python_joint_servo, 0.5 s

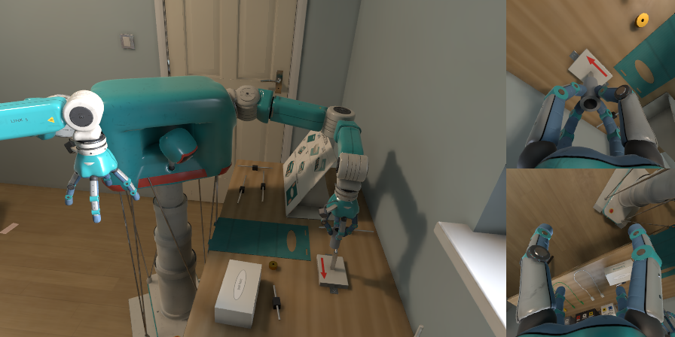R joints 89 65 -61 127 109 -96 4, 338 -199 331, -1 0 -100, 20 98 0, 126, tips 0 -73 123, 72 0 123, 0 72 123, -72 0 123. L joints 58 69 -55 93 -95 89 -84, 481 389 176, 0 0 -100, -49 -87 0, 20, tips 0 16 123, 17 0 123, 0 -17 123, -17 0 123. Torso joints 461. Base. Camera 1049 -148 780, -79 37 -49, 39 92 5
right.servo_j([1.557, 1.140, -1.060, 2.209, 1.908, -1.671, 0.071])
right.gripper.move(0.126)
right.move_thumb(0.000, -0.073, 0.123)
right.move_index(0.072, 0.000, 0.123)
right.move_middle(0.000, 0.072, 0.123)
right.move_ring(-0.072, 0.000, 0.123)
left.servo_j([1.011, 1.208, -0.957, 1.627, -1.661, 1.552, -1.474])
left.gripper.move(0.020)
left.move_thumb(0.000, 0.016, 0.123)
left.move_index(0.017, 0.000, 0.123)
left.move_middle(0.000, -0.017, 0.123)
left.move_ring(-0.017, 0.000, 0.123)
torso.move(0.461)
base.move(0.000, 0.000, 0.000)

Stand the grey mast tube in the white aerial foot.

left.servo_j([0.977, 1.248, -0.952, 1.632, -1.653, 1.529, -1.510])
left.gripper.move(0.005)
left.move_thumb(0.000, 0.000, 0.113)
left.move_index(-0.007, 0.000, 0.108)
left.move_middle(0.000, 0.007, 0.109)
left.move_ring(0.007, 0.000, 0.108)
